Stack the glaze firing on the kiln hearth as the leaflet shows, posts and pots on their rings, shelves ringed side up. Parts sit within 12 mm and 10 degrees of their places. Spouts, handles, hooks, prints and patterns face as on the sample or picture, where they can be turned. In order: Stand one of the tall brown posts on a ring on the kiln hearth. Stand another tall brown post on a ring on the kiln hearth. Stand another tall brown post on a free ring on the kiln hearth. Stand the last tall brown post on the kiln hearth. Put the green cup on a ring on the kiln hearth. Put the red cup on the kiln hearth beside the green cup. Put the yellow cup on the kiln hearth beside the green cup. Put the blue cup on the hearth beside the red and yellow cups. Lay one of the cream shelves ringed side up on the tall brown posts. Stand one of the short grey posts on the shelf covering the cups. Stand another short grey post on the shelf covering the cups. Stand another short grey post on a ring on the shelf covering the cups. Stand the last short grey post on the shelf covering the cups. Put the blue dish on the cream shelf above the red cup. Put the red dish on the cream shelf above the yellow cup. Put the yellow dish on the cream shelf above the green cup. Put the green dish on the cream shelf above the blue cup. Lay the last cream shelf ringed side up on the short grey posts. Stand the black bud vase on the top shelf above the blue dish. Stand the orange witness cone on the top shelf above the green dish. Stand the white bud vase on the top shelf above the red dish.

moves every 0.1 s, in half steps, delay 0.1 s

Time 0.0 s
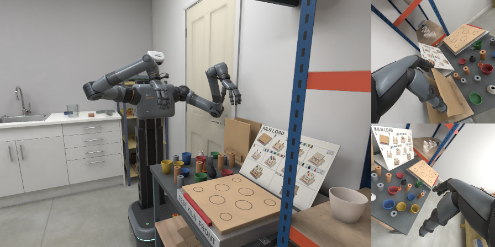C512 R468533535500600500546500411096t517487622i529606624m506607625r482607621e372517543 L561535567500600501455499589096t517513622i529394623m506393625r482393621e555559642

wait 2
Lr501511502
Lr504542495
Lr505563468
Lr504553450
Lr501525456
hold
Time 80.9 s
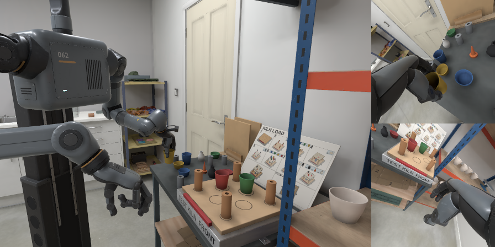C512 R464580368500600500599500517050t517513624i527580625m506580625r487540567e353529343 L480589504500600500471500404045t517486623i526425625m506424624r487459558e403543536

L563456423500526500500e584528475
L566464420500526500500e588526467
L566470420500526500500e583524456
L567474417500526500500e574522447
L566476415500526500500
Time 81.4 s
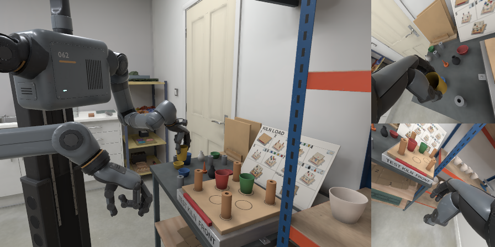C512 R465580368500600500599500517050t517513624i527580625m506580625r487540567e353529343 L498580482500600501448500415045t517486623i526425625m506424625r487458557e426550525

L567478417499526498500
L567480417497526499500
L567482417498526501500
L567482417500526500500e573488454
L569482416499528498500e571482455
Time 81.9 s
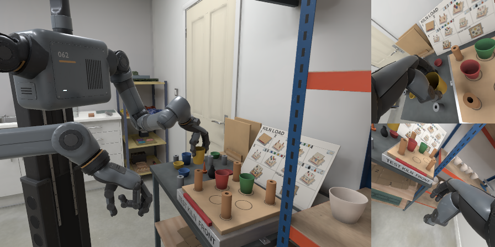C512 R465580368500600500599500517050t517513624i527580625m506580625r487540567e353529343 L517574458499600501428500430045t517486623i526425625m506424625r487458557e446549510

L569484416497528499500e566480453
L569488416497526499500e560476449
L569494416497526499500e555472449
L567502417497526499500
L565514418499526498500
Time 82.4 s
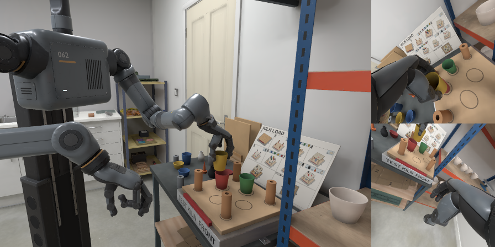C512 R465580368500600500599500517050t517513624i527580625m506580625r487540567e353529343 L536572434499600501413500451045t517486623i526425625m506424625r487458557e463542495

L561532424499526498500
L552550433497524499500
L539560448497522499500
L528562462497520499500
L516556479497512499500
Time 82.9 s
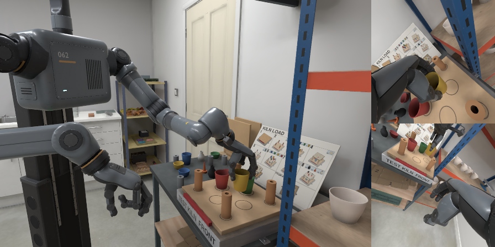C512 R465580368500600500599500517050t517513624i527580625m506580625r487540567e353529343 L549585417499600501404500472045t517486623i526425625m506424625r487458557e470535482

L507546488
L503528496
hold
hold
hold
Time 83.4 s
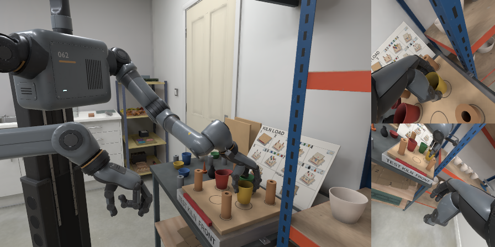C512 R465580368500600500599500517050t517513624i527580625m506580625r487540567e353529343 L550591416500600500404500473045t517486623i526425625m506424625r487458557e469535480

L500508500
L500516500
L499514498
L500512500t500494500i500503500m500504500r500499500
L500508500t500498500i500501500m500501500r500499500
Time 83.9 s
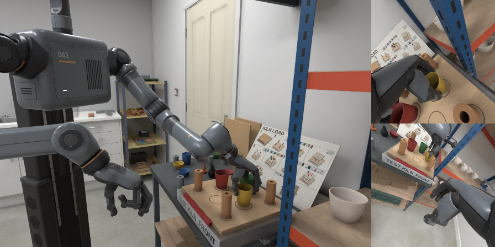C512 R465580368500600500599500517050t517513624i527580625m506580625r487540567e353529343 L550594415500600500404500473045t517486623i526425625m506423625r487458557e469535479

Lt500501500i500499500m500499500r500501500
Lt500501500i500498500r500501500
Lt500502500i500498500m500498500
Lt500502500i500497500m500497500
Lt500505500i501493500m500494500r500500501
Lt500506500i501491500m500492500r500501505
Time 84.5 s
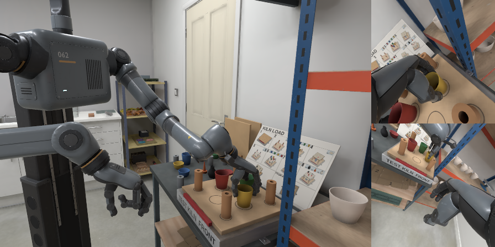C512 R465580368500600500599500517050t517513624i527580625m506580625r487540567e353529343 L550595415500600500404500473051t517489624i526422625m506420625r487458557e469535479

Lt500504500r500502506
Lr500502506
L498490501r500500505
L497466504500498500500e507498514
L490452511500492500500t500502500i500497500m500497500
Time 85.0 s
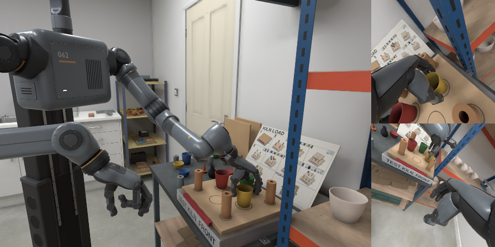C512 R465580368500600500599500517050t517513624i527580625m506580625r487540567e353529343 L550593416500600500404500473063t517493624i527414625m506413625r487460565e469535480

L481454525500488500500r500500501
L473466546500484500500t500502500
L467478569500480500500
L463490589500476500500
L459496599501474502500
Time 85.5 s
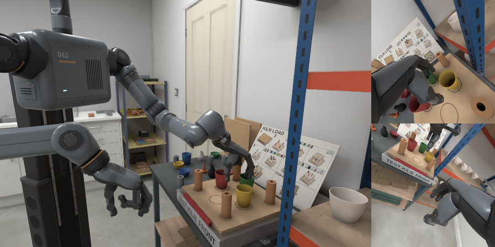C512 R465580368500600500599500517050t517513624i527580625m506580625r487540567e353529343 L543583428500600499409500459068t517495624i527411625m506411625r487460566e464541493

L459500604501474502500e462524569
L459504604503474501500
L461508603503474501500
L462508605501472502500
L460508606500472500500
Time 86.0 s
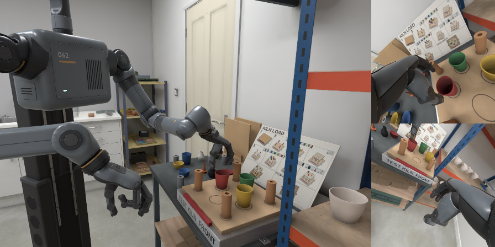C512 R465580368500600500599500517050t517513624i527580625m506580625r487540567e353529343 L532584456500600500422500438068t517495624i527411625m506411625r487460566e452547511

L459508604502474499500e448506558
L461508603503474501500e451500555
L461508603501472502500e448498549
L461510603501472502500
L462510602500474500500
